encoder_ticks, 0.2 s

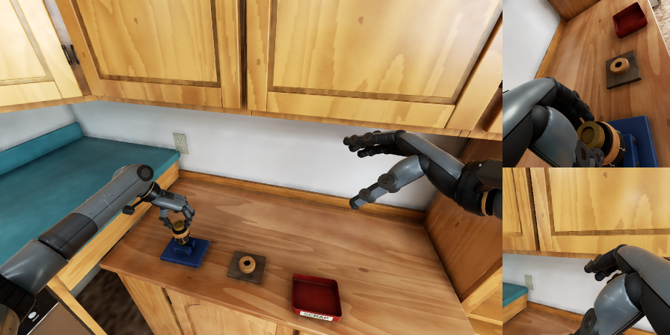R joints 31 59 -2 128 -108 56 -124, 478 -45 514, 19 75 -64, 92 9 38, 96, tips 17 -13 122, 29 106 123, 6 107 125, -18 107 121. L joints 13 59 -5 88 89 -76 -55, 540 421 155, -1 1 -100, -53 85 1, 34, tips 17 -21 123, 26 -72 125, 6 -72 125, -13 -40 66. Torso joints 690. Base. Camera 134 28 722, 79 26 -55, 31 -95 0
2402,2718,2026,3506,823,2686,640,96,17,-13,122,29,106,123,6,107,125,-18,107,121,2194,2719,1995,3053,3060,1185,1420,34,17,-21,123,26,-72,125,6,-72,125,-13,-40,66,690,0,0,2048

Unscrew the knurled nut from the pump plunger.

2401,2719,2027,3508,824,2686,641,96,17,-13,122,29,106,124,6,107,125,-18,107,121,2298,2706,1946,2940,3119,1048,1198,29,17,-23,123,26,-68,125,6,-70,125,-13,-40,67,690,0,0,2048
